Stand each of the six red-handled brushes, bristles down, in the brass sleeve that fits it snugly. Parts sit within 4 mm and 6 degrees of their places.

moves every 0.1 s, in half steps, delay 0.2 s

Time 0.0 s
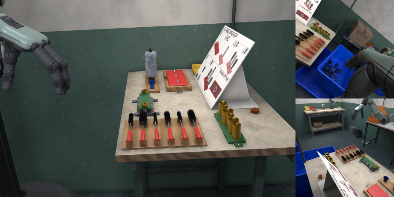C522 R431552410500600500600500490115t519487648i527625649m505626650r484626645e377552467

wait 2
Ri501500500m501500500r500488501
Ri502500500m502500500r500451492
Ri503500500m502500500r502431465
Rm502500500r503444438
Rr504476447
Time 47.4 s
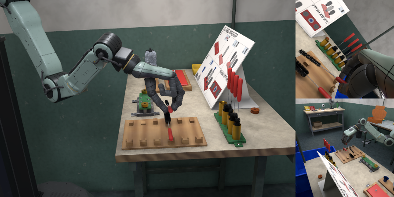C522 R512591464527593475596476513009t519542648i530570650m508570649r486550569e411590515

R548458527463494492500
R548460530463492492500
R547462531463492492500
R544466534463494492500
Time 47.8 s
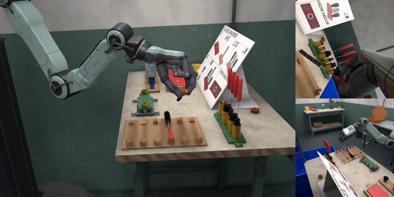C522 R523581468534581452594476525009t519542648i530570650m508570649r486551568e416590520

R545470537463494492500
R543472539463492492500
R542476540463492492500
R542478540463492492500t500508498r500501499
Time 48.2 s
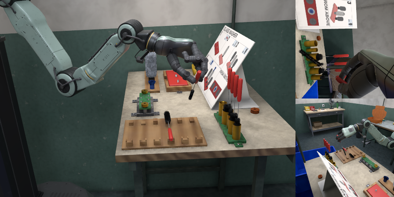C522 R534572475541562433591479536009t519542648i530570650m508570649r486551568e419590526

R544484541463492492500
R544490541465492493500
R545494540465492493500
R548500540463492492500
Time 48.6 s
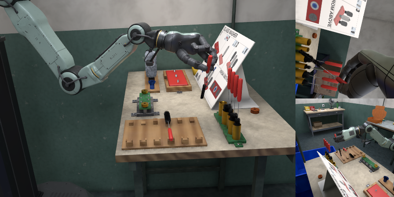C522 R544566484548539422587486547009t519542648i530570650m508570650r486552567e421590533

R551508539463494492500
R551514535468494493500
R540514526475494493500
R526512515482494497500
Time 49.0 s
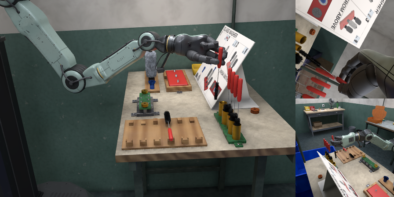C522 R555565492554513417584495554009t519542648i530570650m508570650r486552567e422590538

R512506507
hold
hold
hold
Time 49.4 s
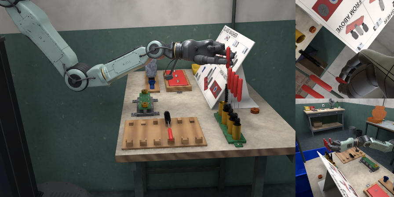C522 R562567496557500418582500557009t519542648i530570650m508570650r486552567e424589539

R500506500500500500500
R498512499497500500500
R498518499
R498518499t499509498i500496499
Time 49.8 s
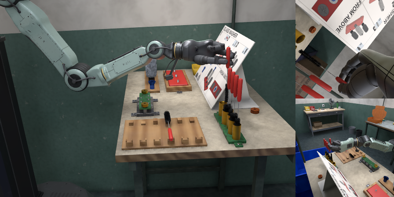C522 R562567496557500418582500557009t519542648i530570650m508570650r486552567e424589539

R500516500499500502500
R500514500
R500508500500500500500
hold
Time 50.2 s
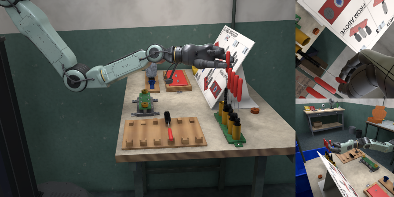C522 R561571496557499418582502557009t518542649i531570650m508570650r486552567e423590539

Rt500507498
hold
R499502502t500506498i500497499
R499510502
R500520500m500497499
R500534500t500507498i499497499
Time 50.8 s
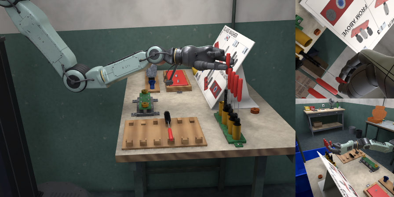C522 R561572496557499418582502557009t519542649i531570650m508570650r486552567e422590539

R500544500t500506498i499498499
R500538500t500502500i500499500m500499500
R500524500t500499500i501500500m500501500
R500512500i500501500
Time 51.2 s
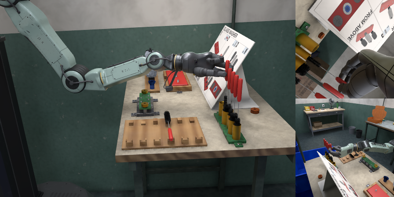C522 R561579496557499418582502557009t519542649i531570650m508570650r486552567e421591540

Rt500499500i500501500m500501500
Rt500499500i500501500m500501500
Rt500497500i500503500m500503500
Ri500503500m500503500
Rm500503500r500498505
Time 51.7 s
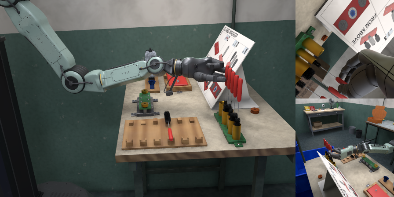C522 R561583496557499418582502557013t519540649i531572650m508571650r486552567e420591540

Rr500499506
Rr500499506
R496500505t501500500r500499506
R491500515i500501500r500499505
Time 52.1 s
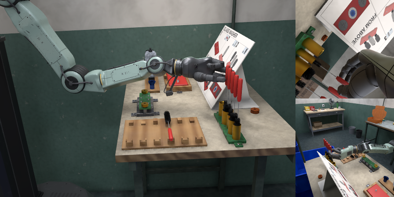C522 R561583496557499418582502557018t519537649i531574650m508575650r486550570e420591540

R478500526503502500500r500499504
R458500528512504504500r500499503
R445502518521506506500
R447504497528508506500
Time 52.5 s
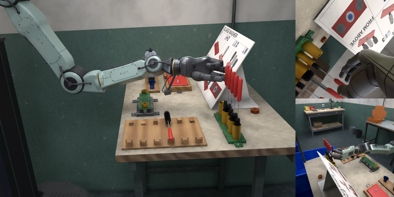C522 R559583499557500418582501557019t519538649i531575650m508575650r486549578e418593541

R453504479533510510500
R458504473533510510500
R459506471534510509500
R459506471534510509500
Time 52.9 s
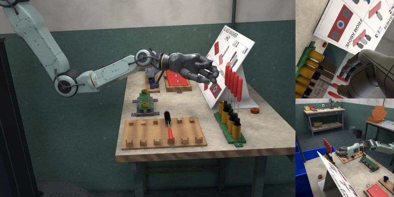C522 R547584500552520417585495552019t519537649i531575650m508575650r486548580e411596542

R462508471533510510500
R465510467533512510500
R467510467533510510500
R470512467533510510500
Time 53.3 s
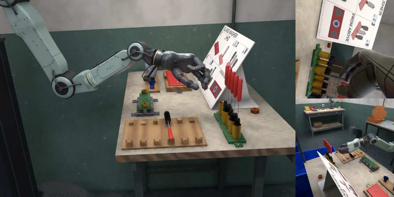C522 R538587494544544422589489544019t519538649i531575650m508575650r486548580e410597539

R469514465535510510500
R471514465534510509500
R473516464533510510500
R473518464533510510500
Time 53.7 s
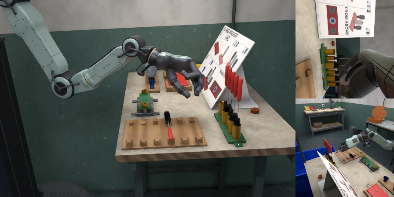C522 R530591487534566433593486534019t519538649i531575650m508575650r486548580e411595534

R475518463533510510500
R475518463533510510500
R474518462533510510500
R474518462534508509500
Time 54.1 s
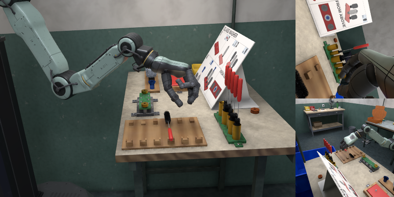C522 R524596479524583450596486523019t519538649i531575650m508575650r486548580e414593528

R474520462534508509500
R474520462533510510500
R473520464533510510500
R475518463531508509500
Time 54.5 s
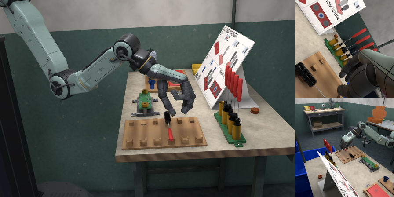C522 R517601472515595472598488513019t519537649i531575650m508575650r486548580e415590519

R477518467528508509500
R483512477521506506500
R490506487512504501500
R495502494504502501500
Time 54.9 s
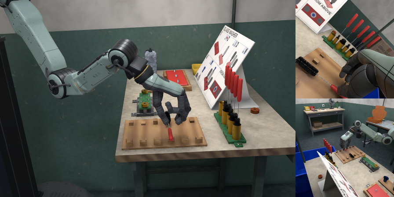C522 R511605465507600495600494504019t519538649i531575650m508575650r486548580e416586510

hold
hold
R502514501
R503528502
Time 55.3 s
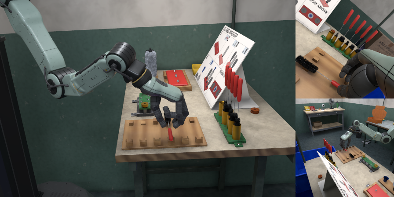C522 R510606463505600500600495502019t519538649i531575650m508575650r486548580e416585508

R503532502
R503528500t500502500i500499500m500498500
R500520500t500505500i500495500m500495500
R500510500t500505500
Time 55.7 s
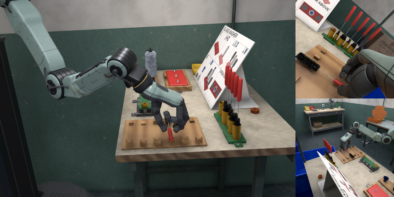C522 R510610463505600500600495502019t519538649i531575650m508575650r486548580e416586509

Ri500495500m500496500
Rt500504499i499499500m500498499r500500499
Rt501507497i499498499m500497498r500500497
R500502500t501509497m500497498r500500496
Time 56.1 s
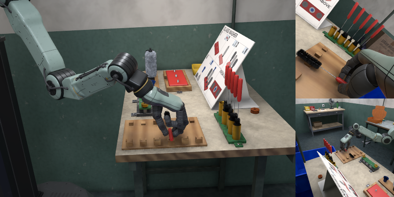C522 R511614463505600500600495502011t520541649i531571650m508571650r486548580e415586510

R500498500i499497498m500496498r500500496
R500484500i499496499r500500497
R502466501t500508498r500500497
R512444504491498498500r500501497
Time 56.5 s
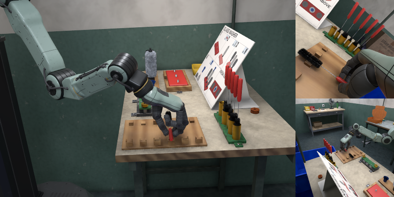C522 R511614463505600500600495502009t520543648i530571650m508570649r486548576e415586510

R525430507481494495500r500501497
R534432511473492492500r500501497
R541440516472492491500
R541446519469490491500t500509497r500501497
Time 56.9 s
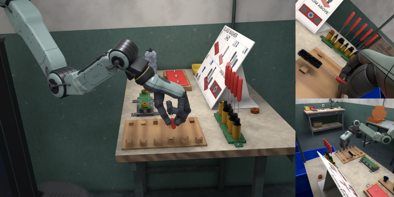C522 R513605464507600495600493503009t520543648i530571650m508570649r486549572e418584509

R541452522467490490500
R539456525467490490500
R536458528467490490500r500501499
R535460530466490489500
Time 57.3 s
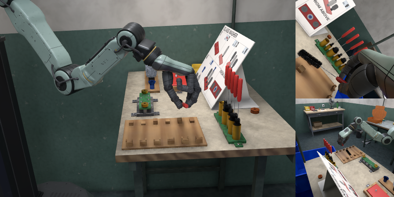C522 R523590467516594471598487514008t519543648i530571650m508570649r486550568e423583514

R535464533466490489500
R534466534467490490500
R533466536467490490500
R531468539469490488500
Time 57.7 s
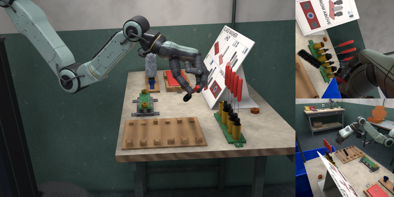C522 R532580473527582449596485525008t519543648i530571650m508570649r486551567e425584521

R529472540469490488500
R528474542467490490500
R528476542467490490500
R528480542467488490500
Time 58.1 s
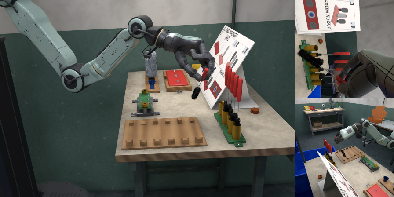C522 R539572480537565433592484536008t519543648i530571650m508570649r486551567e425586528

R527482544466488489500
R528488542466490489500
R530494543467490490500
R534498541467490490500
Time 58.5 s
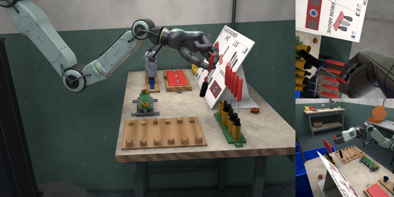C522 R546567489547543423587488547008t519543648i530571650m508570649r486551567e423589535

R535502540469490488500
R537510537469490488500
R540514533470490490500
R533512523478492493500
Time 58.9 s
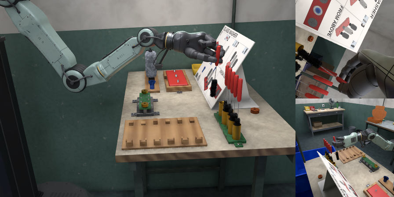C522 R554565498556518419583494555008t519543648i530571650m508570649r486551567e422591540

R523510513485494496500
Rt500508498i500495498
R502500501498498499500
hold
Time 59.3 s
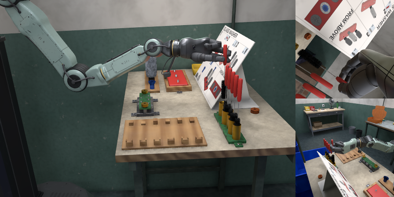C522 R561567504561501420580500561008t519543648i530571650m508571649r486551567e422590541

hold
R500508500
R500514500
R498518499
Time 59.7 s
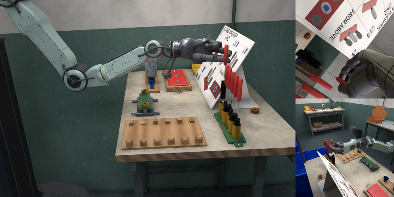C522 R561567504561500421579500561008t519543648i531570649m508570649r486551567e422591541

R500518500
R500516500
R500512500
R500508500
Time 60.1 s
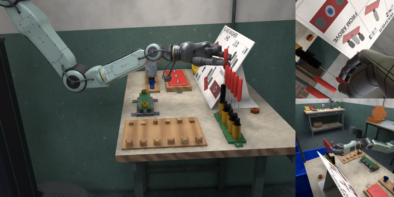C522 R561571504561500421579500561008t519543648i531570649m508570649r486551567e421591541

hold
R500500500
hold
R500502500
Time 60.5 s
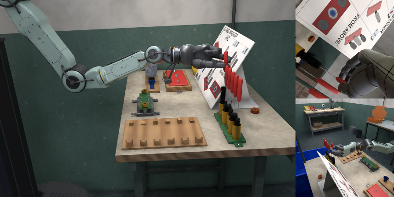C522 R561572504561500421579500561008t519543648i531570649m508570649r486551567e421591541

R500508500
R500520500
R500534500
R498544499t501507498i499498499m500497499
R497538500t500502500i500499500m500499500
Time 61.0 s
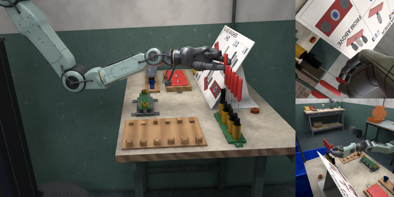C522 R561576504561500421579500561008t519543648i531570649m508570649r486551567e420592542

R499526502t500499500i501500500m500501500
R502512501i500501500
Rt500499500m500501500
Ri500501500m500501500
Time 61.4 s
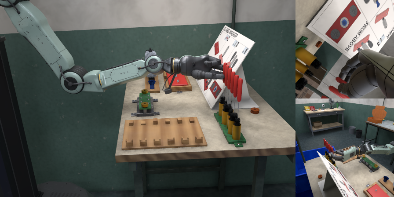C522 R561583504561500421579500561011t519541649i531571650m508571650r486551567e418593542

Rt500497500i500503500m500503500
Ri500502500
Rr500498504
Rt500499500i500501500r500497507
Rt500499500r500497508
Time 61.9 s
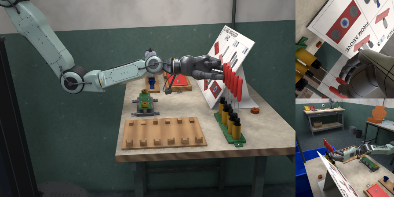C522 R561583504561500421579500561016t519539649i531574649m508574650r486551567e418593542

R495500506r500499507
R484500518r500500505
R468496531
R449486539
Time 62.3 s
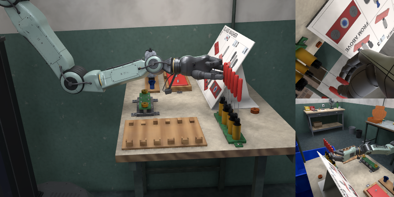C522 R561583504561500421579500561018t519538649i531575649m508575650r486548575e418593542

R435474535t501497500i500503500m500503500r500500501
R427462522t501493500i500507500m500507500
R433460509t500490500i500510500m500510500
R449470504t500490500i500510500m500510500
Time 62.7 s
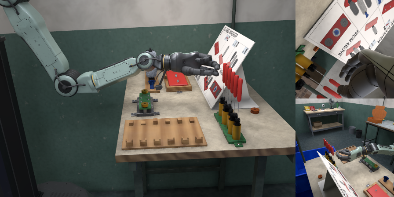C522 R551580512562500421579500562020t519537649i531575649m508576650r486548579e409598545

R470482502t500493500
R489492501
hold
hold
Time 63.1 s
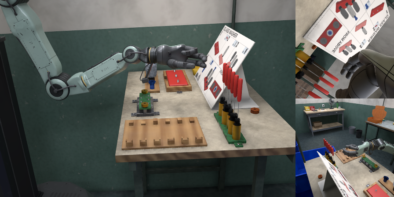C522 R539573514562500421579500562043t519525649i531587649m508587650r486548580e400601546

hold
hold
hold
hold
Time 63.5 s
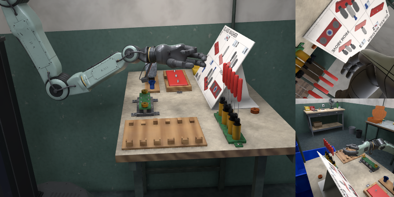C522 R539573514561500421579500561045t519524649i531588649m508588650r486548580e400601546

hold
hold
hold
hold
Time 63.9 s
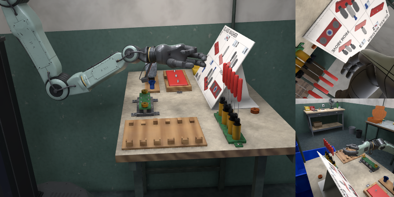C522 R539573514561500421579500561045t519524649i531588649m508588650r486548580e400601546

hold
hold
hold
hold
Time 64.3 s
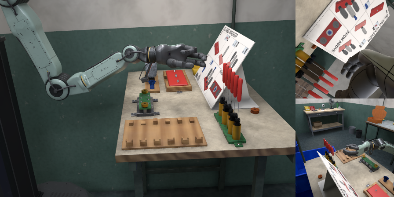C522 R539573514561500421579500561045t519524649i531588649m508588650r486548580e400601546

done
